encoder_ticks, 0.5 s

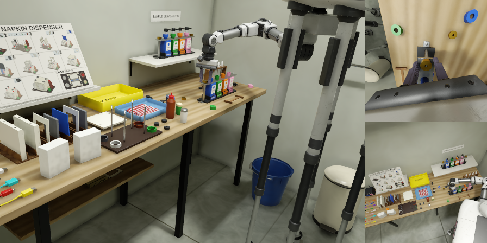R joints 7 100 -98 113 96 -78 143, 542 342 123, 0 1 -100, 63 78 0, 37. Torso joints 657. Base. Camera -1062 1085 581, 86 -34 -38, -33 -94 8
2130,3186,928,3333,3144,1160,3675,37,657,0,0,2048

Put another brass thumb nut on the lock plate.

2128,3220,972,3316,3195,1130,3601,37,655,0,0,2048
